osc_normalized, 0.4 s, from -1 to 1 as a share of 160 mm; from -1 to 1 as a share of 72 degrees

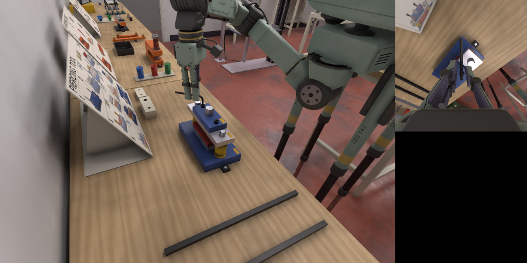R 638 -107 163, -3 9 -99, -76 -65 -4, 18. Base. Camera 870 406 477, -33 -69 -64, -91 41 3

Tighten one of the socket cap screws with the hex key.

[0.004, 0.002, 0.002, -0.007, 0.016, -0.003, 0.99, 0.000, 0.000, 0.000]
